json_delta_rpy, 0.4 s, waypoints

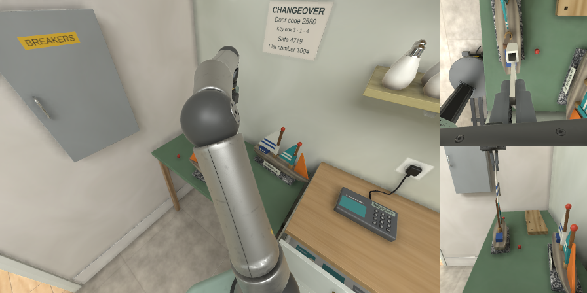R 579 -93 1235, 0 0 -100, 61 -80 0, 4. Head -19 41. Camera 12 123 1608, 71 -24 -66, -32 -95 0

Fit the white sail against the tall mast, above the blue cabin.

{"arm": {"position": {"x": -10.4, "y": 11.3, "z": -8.9}, "grip": 0.00}, "head": {"pan": -0.1, "tilt": 0.0}}
